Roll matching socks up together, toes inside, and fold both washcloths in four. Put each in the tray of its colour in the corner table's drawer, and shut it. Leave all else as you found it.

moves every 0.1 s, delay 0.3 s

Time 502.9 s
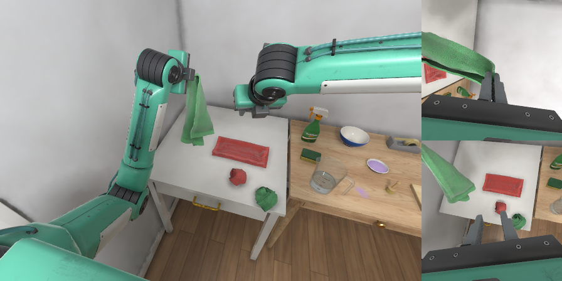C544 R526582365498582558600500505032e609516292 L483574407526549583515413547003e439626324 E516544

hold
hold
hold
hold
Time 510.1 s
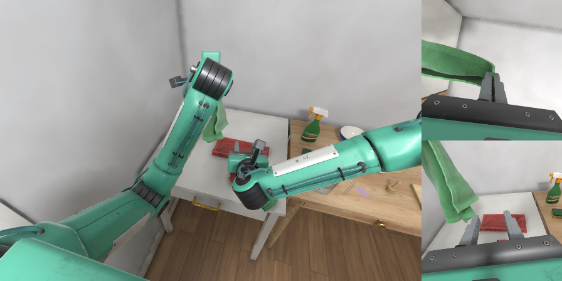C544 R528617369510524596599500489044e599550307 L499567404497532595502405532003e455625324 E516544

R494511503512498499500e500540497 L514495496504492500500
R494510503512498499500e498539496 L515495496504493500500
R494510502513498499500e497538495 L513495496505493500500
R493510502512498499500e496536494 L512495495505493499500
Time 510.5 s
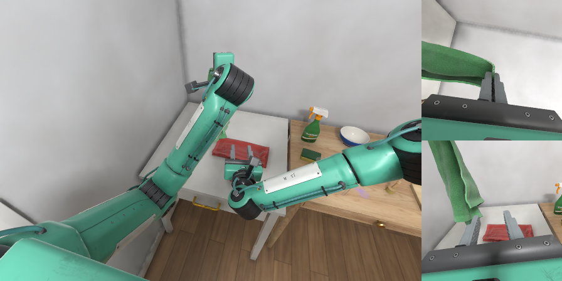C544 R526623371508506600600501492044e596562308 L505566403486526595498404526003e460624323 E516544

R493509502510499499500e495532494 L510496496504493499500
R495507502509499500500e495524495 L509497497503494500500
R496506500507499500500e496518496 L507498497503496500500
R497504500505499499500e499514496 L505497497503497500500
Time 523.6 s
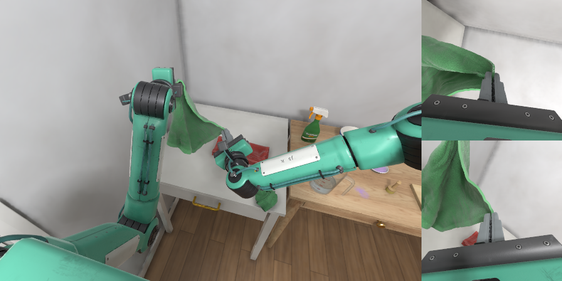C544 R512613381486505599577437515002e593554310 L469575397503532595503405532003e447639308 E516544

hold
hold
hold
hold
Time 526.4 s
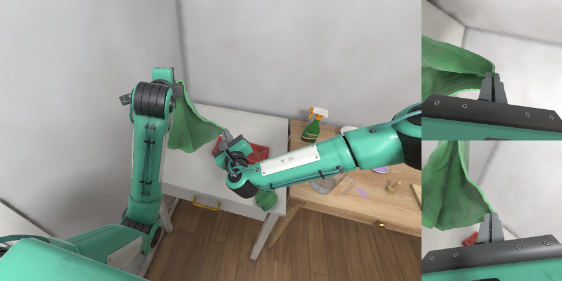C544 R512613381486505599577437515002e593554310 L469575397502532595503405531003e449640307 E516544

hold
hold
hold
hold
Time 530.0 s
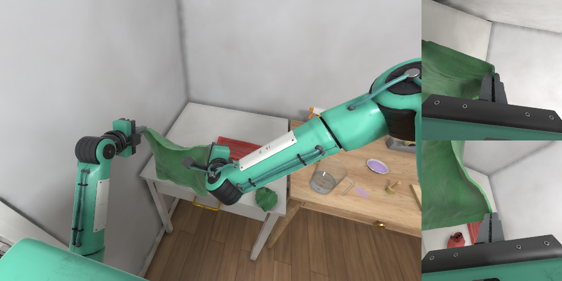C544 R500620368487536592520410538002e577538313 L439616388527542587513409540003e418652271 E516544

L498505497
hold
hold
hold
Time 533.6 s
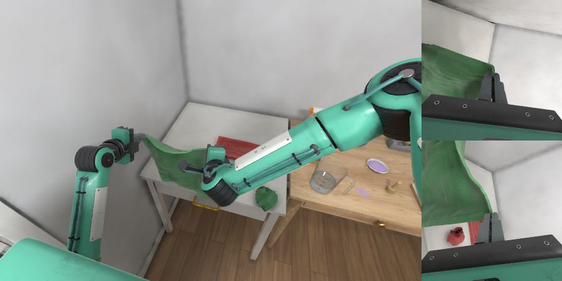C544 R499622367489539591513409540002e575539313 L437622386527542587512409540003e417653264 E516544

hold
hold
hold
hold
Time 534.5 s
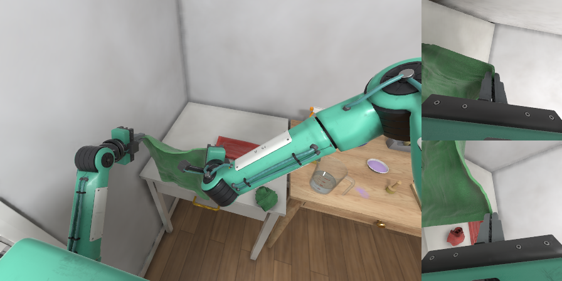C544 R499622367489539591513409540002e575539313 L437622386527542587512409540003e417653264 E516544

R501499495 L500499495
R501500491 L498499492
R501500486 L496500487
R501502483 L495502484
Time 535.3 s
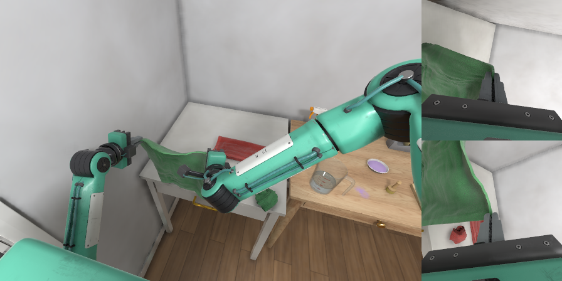C544 R499622362489539591513409540002e575540313 L435622382527542587512409540003e416654259 E516544

R501526498498500500500 L501525498498500501500
R502525500498500501500 L501525499497500501500
R502521504497500501500 L502521504497500501500
R504519509497500500500e509519499 L504519509497500501500e502500504
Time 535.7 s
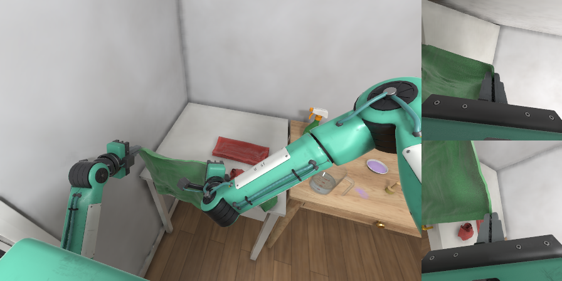C544 R499630358489541591513410542002e576549314 L433630378526544586513410542003e416654251 E516544

R505514512498499500500e515521497 L505513513e503499513
R506510513498500501500 L505509513498500501500
R505506510498500501500 L505505510
R503503507 L503502506498500500500
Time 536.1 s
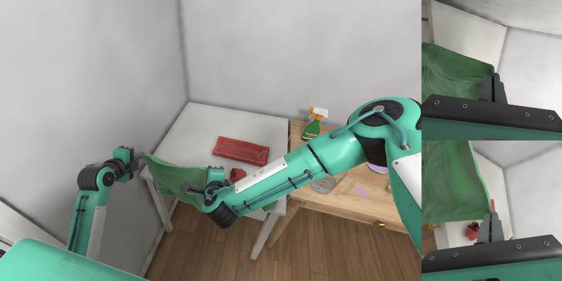C544 R499640360489544589514412546002e578557314 L434640380526548584514412545003e417654250 E516544

L501500502499500500500
hold
hold
hold
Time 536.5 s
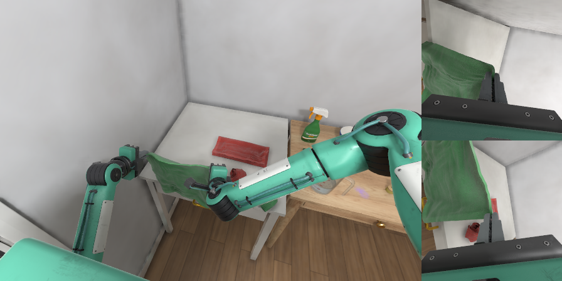C544 R501643365488546588515413548002e581562313 L435643385526550583515413548003e418654254 E516544

L501499499
hold
hold
hold
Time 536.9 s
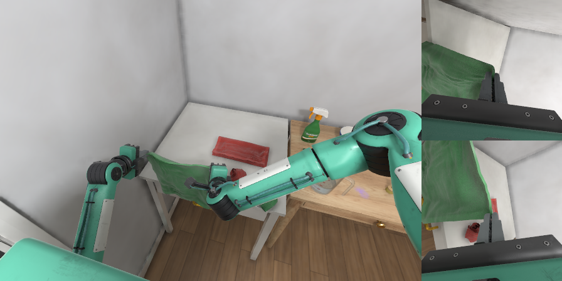C544 R501643365488546588515413548002e581562313 L435643385526550583515413548003e418654255 E516544

hold
hold
hold
hold
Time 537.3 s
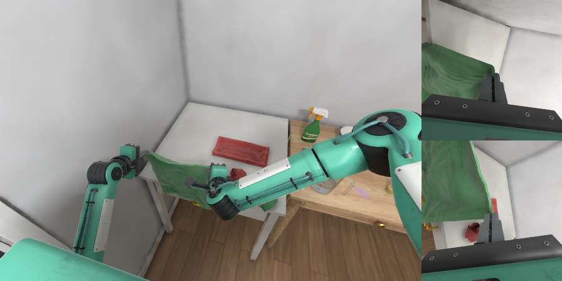C544 R501643365488546588515413548002e581562313 L436643385526550583515413548003e418654255 E516544

hold
hold
hold
hold
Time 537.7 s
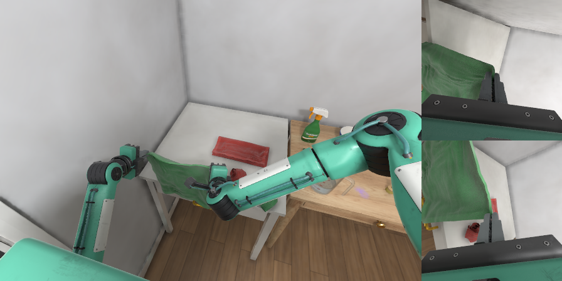C544 R501643365488546588515413548002e581562313 L436643385526550583515413548003e418654255 E516544

hold
hold
hold
hold
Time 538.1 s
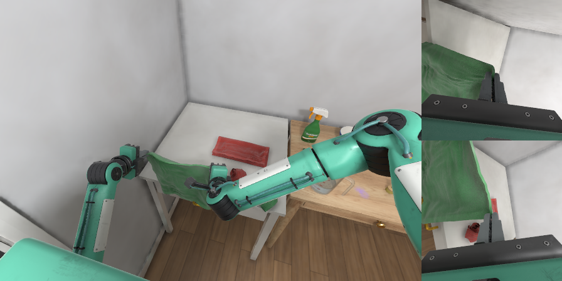C544 R501643365488546588515413548002e581562313 L436643385526550583515413548003e418654255 E516544

hold
R500502497 L499502496
R499505494 L498505494
R497509491 L497509491
R496513489 L496512490
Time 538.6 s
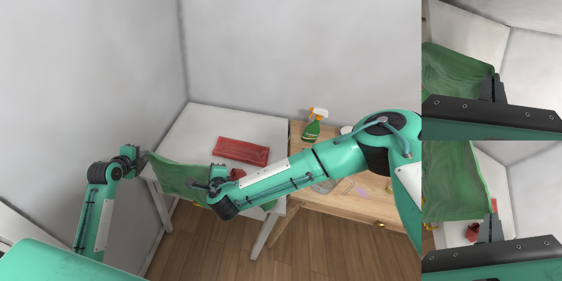C544 R501643365488546588515413548002e581562313 L436643385526550583515413548003e418654255 E516544

R496517487e499522498 L495517488
R496521487e503532495 L495521487
R497524490499500500500e502533494 L496524490499500501500
R498525495e502532493 L497525494498500501500
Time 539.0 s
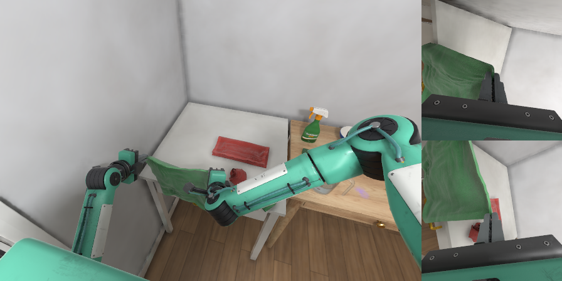C544 R499648362488546588515413548002e580566313 L434648383526550583515413548003e417654250 E516544

R498526498498500501500e503531492 L498526499
R499526502498500501500e500526493 L499526502498500500500
R501522508498500501500 L501522508497500501500
R504517514497500501500 L503516514497500501500
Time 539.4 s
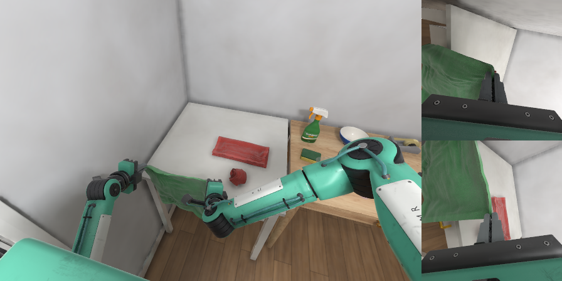C544 R498658359488547587515414548002e581579311 L432658379525551582515414549003e416653244 E516544

R506510520 L506509520497500501500
R508504523498500501500 L508504523497500501500
R509501524497499501500e502493502 L509500525498500501500
R509499525497499500500e501490503 L509498525498500501500
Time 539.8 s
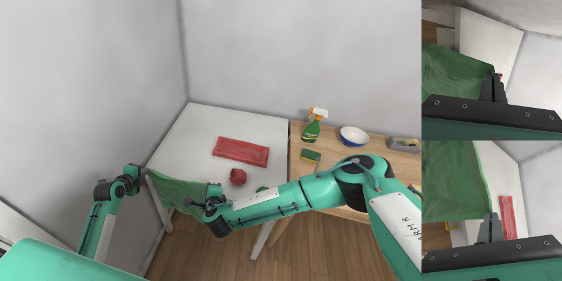C544 R498667362488550586516416551002e581587309 L432668383525554581516416551003e417654247 E516544

R509496524498500500500e502491502 L509495523497500501500
R510492523498500501500e501490503 L509493522497500501500
R511490522497500501500 L510491522498500501500
R511489521 L511489522498500501500
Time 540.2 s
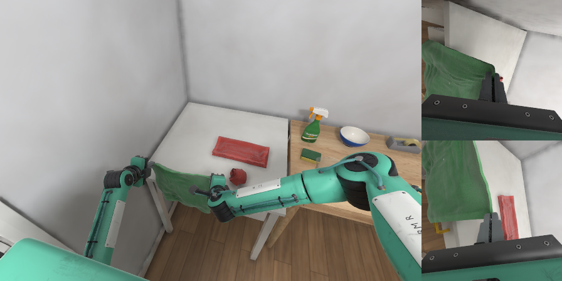C544 R501669373487553584517418554002e581585309 L435669393524557579517418554003e420655258 E516544

R511489521498500501500 L512488521497500501500
R510489521497500501500 L511487521497500501500
R510488522497500501500 L510488521498500501500
R510488521497500501500e499486503 L510488521498500501500
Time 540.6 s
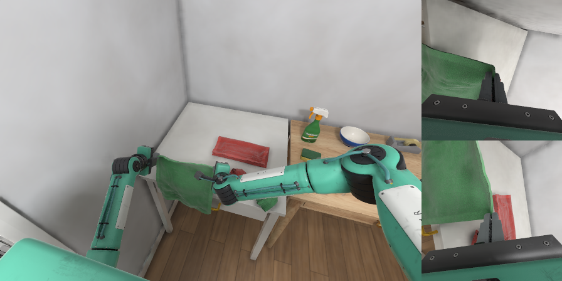C544 R505666383486555582517420557002e583580310 L439666403524560576518420557003e424654270 E516544

R510488520497500501500e498486503 L510488521497500501500
R510488521497500501500e495486504 L510488521496500501500
R510490521497500501500 L510489521497500501500
R510491522497500501500 L510491522497501501500
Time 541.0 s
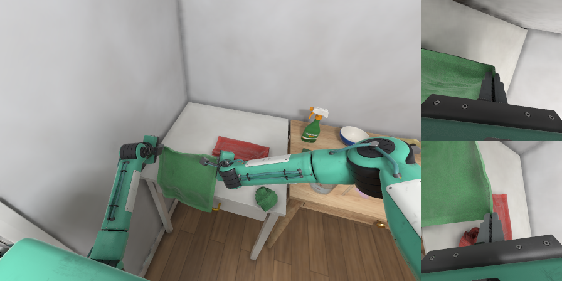C544 R510662392485559580519423560002e584575311 L444662413523563574519422560003e427651282 E516544

R510493523497500501500e493497502 L510493522497501501500
R509495523497500500500e494503500 L509494522497500501500
R508497520497500501500 L507496520497500501500
R506497516498500501500e492505501 L506497517498500501500
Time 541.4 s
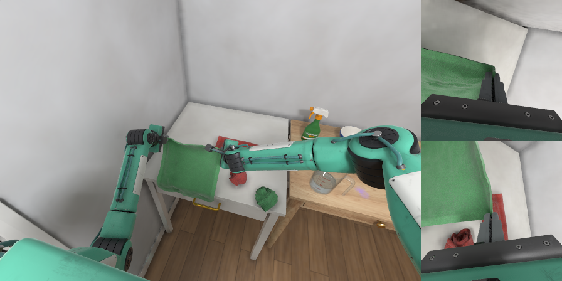C544 R514658402485562577520426564002e582570312 L448658423522567571520426564003e431647294 E516544

R505497512498500500500e492504501 L504497512498500501500
R503499507e494506500 L503498508
R502499503 L502498503
hold
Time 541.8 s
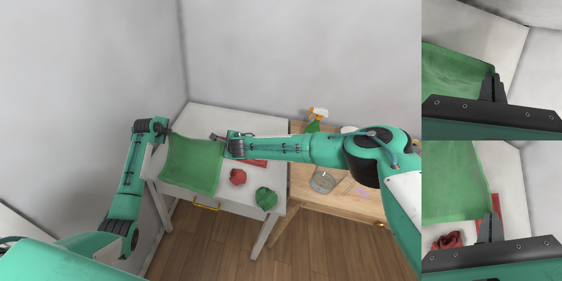C544 R517656411484565574521428567002e580571312 L451657432522570568521428567003e433642304 E516544

hold
hold
hold
hold
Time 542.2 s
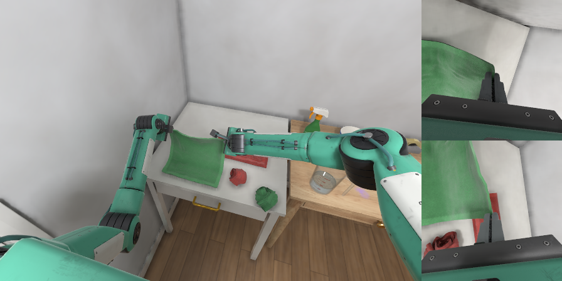C544 R518656414484566574521429568002e579572312 L452656434521571567521429567003e434640306 E516544

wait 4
R500501498 L500500500
R500504498499500501500 L500503501499500501500
R499508498 L500507502
R499510499499500501500 L500510503499500501500
R498514498 L500513504498500501500
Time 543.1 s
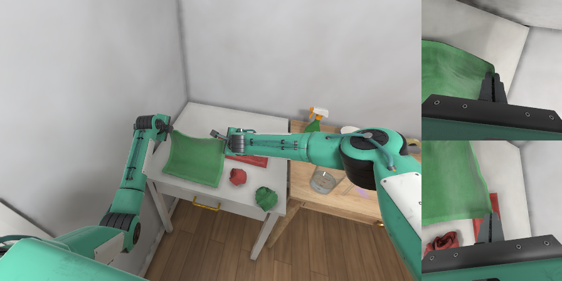C544 R518657414484566574521429568002e579572312 L452657434521571567521429567003e434640307 E516544

R496516497498500501500 L500514504
R495515493 L498514500498499500500
R495512489498500500500 L497513494
R495510484 L496510487499500501500
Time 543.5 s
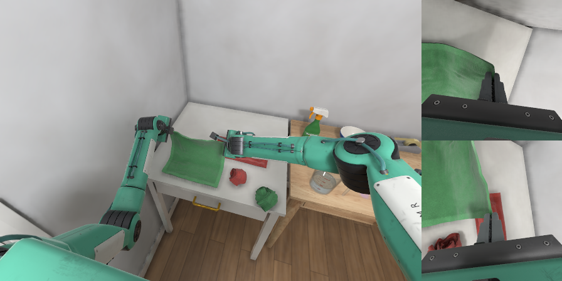C544 R517661414483567573521430569002e577576312 L452661436521572566522431569003e435639308 E516544

R495508483 L495509483499500501500
R495508482499500501500 L494507483
R495508483e500505499 L495508483499500500500e492505489
R494509483499500501500 L495508483498500500500
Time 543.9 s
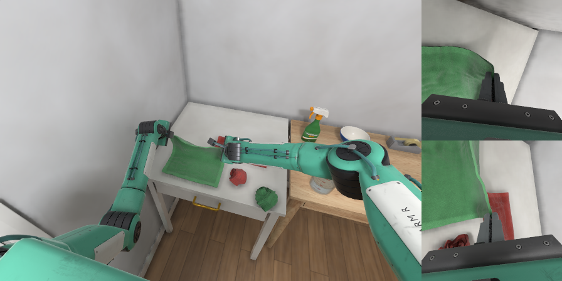C544 R514667410483568571522432570002e575579311 L450667434520574565522432570003e434640306 E516544

R494509483498500500500 L495509483
R495509483498500500500 L495509484498500501500
R496509483 L495509484
R495510483499500501500 L495509484499500501500
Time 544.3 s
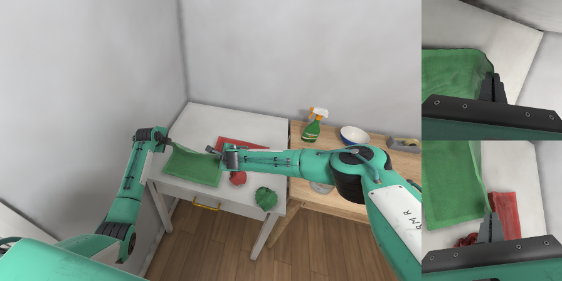C544 R512672404482569570523433571002e577582310 L448672428520575564522433571003e431644300 E516544

R495511484498500501500 L496510484499500500500
R496512486 L496512485498500500500
R497513487499500500500 L497513487
R497514488499500500500 L497514488499500501500
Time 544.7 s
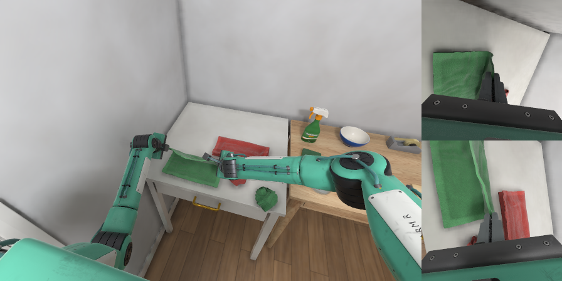C544 R509676397482570569523435572002e578585309 L445676421519576562522435573003e429647295 E516544

R497514488 L498514488499500501500
R497515488499500501500e495510497 L498515488
R498515489 L498515489499500500500
R498516491499500500500 L498515491499500500500
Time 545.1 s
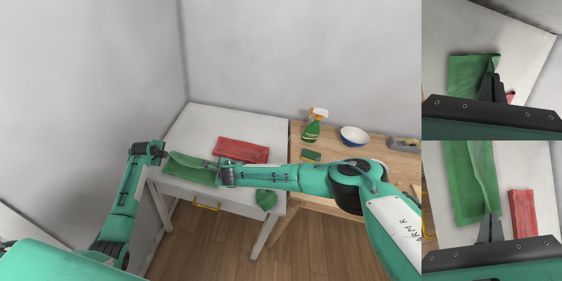C544 R507682392482571568523436574002e578590308 L444682416519577561523436574003e428649290 E516544

R498517492499500500500 L498516492
R499516493 L499517493499500501500
R499517493499500501500 L499517494
R500514495 L500515495499500500500
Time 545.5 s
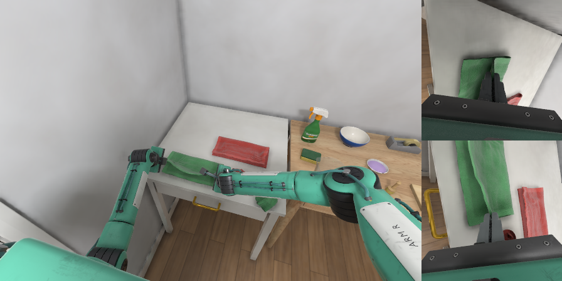C544 R506689389481572567523437574002e577595306 L442689412518578560523437574003e428650286 E516544

R500512497499500500500 L500511497499500500500
R500509498 L501508498
R500506498 L501505499
R501502499 L501503499
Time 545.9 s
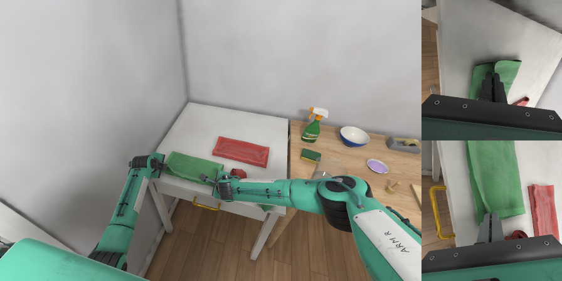C544 R505696386481573566524438575002e575600304 L442696410518579559523438575003e428651284 E516544

hold
hold
L500498499
hold
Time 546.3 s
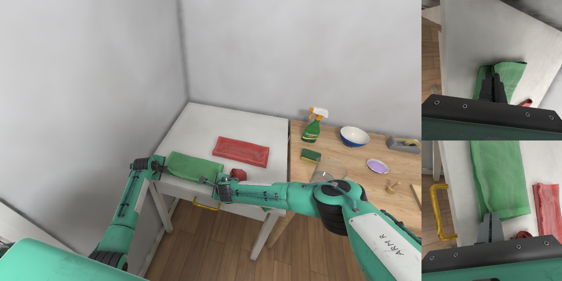C544 R505699386481573566524439575002e573602303 L442700410518579559523439575003e428651285 E516544

hold
hold
L500499499
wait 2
L500498499
hold
R501499499500500500512 L500499499500500500511
L501499499
hold
R500499498
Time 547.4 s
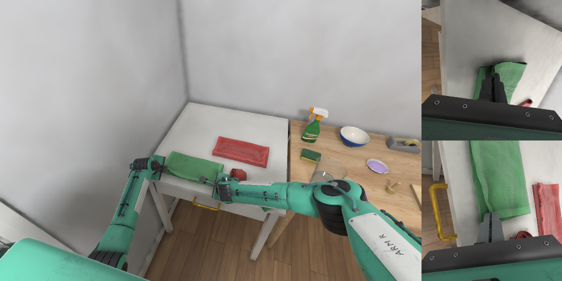C544 R505699386481573566524439575002e573602303 L441700410518579559523439575003e428651285 E516544

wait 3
R501499499
R501499496 L500498497
R502499492 L498498492
R502498487e507499500 L497498487
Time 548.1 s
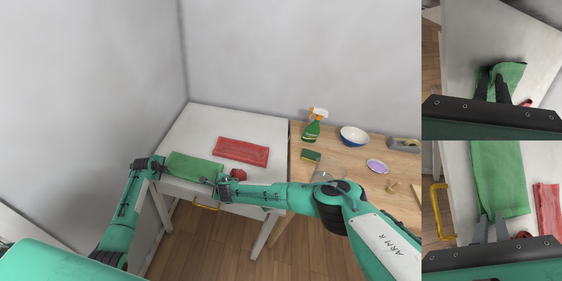C544 R505700386481573565524439575014e573602303 L441700410518579559523439576014e428651285 E516544

R502498482e510499499 L496498483
R502498480e512501497 L495498481
R502498478e513502496 L494499479
R501498482e509501497 L496498483
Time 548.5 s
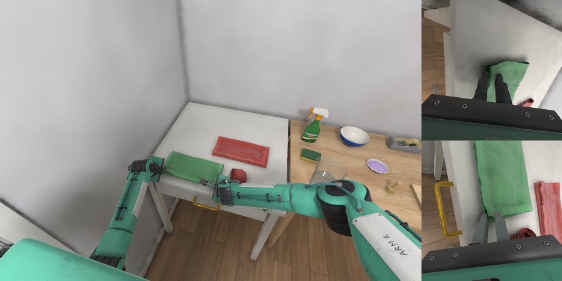C544 R505699383481573565524439575014e575602303 L440699407518579559523439576014e427651282 E516544

R502499491 L498498491
R501499497 L500499497
hold
hold
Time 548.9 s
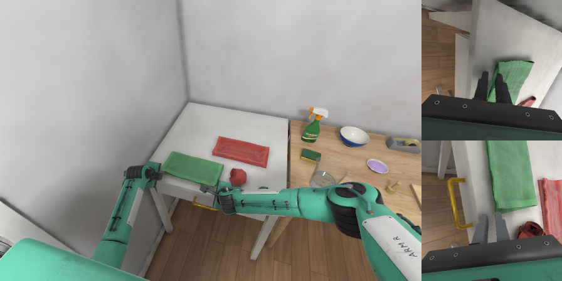C544 R506699375481573566524439575014e580603302 L438699400518579559524439575014e425653275 E516544

hold
R501494496500500500536 L501497494501500500522
R502489492 L500496489
R504483487 L500494483501500499500
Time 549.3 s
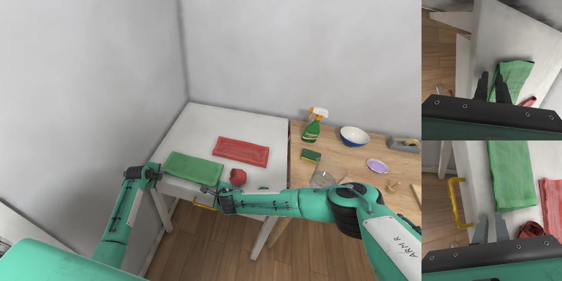C544 R506699375481573565524439575014e581603302 L438699399518579559524439576014e425653274 E516544

R505479483 L499493478501500499500
R506473479501500500500e521484501 L499492472502500499500
R509468477e524480501 L501492469502500500500
R515468477e528479499 L506495470502500500500
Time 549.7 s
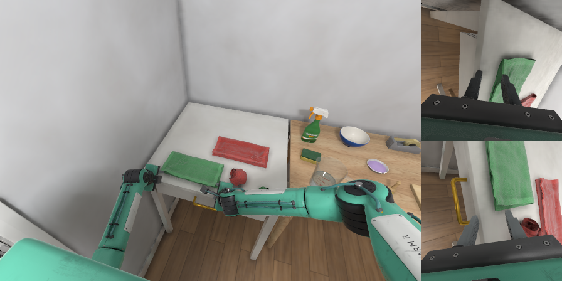C544 R507694371481573565524439575050e585600302 L438698394519578559523438575036e424654270 E516544

R522470480499500500500e531479496 L512499474502500499500
R528473484e533478494 L517504479503500499500
R531475486499500501500e533477492 L520506482
R533477487499500501500 L522508483502500500500
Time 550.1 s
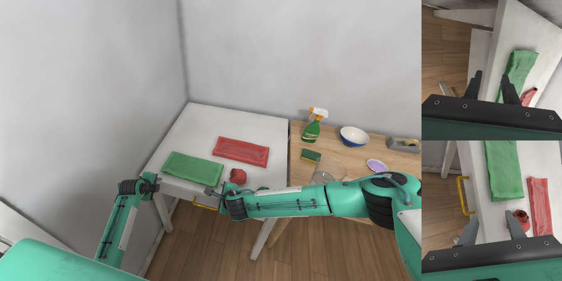C544 R512681362481573566523438575050e595593302 L439696383519577561523436573036e424655257 E516544

R534477487499500501500 L522507484502500499500
R533477487499500500500 L521508484502500499500
R533477487498500500500e530474486 L522508485502500499500e512500486
R533477488e529474484 L522509485502500500500
